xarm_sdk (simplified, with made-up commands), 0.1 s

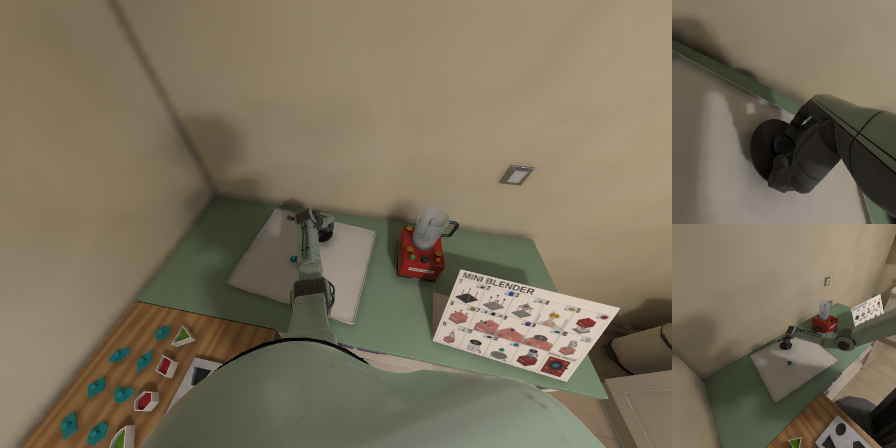R 729 -305 32, 0 0 -100, 52 -85 0, 21, tips 22 28 129, 23 83 130, 8 53 79, -13 49 71. Base. Head -29 49. Camera 99 -37 893, 57 -31 -76, -48 -88 0
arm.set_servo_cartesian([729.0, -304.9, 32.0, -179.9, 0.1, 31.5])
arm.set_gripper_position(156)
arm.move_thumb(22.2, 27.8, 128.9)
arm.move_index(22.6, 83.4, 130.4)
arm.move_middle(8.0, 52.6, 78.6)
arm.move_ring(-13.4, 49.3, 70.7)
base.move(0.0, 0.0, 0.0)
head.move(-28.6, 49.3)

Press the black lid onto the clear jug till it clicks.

arm.set_servo_cartesian([729.0, -305.0, 43.9, -179.9, 0.2, 31.5])
arm.set_gripper_position(46)
arm.move_thumb(23.2, 46.3, 122.5)
arm.move_index(25.7, 65.2, 122.2)
arm.move_middle(8.0, 52.6, 76.7)
arm.move_ring(-13.4, 50.2, 68.4)
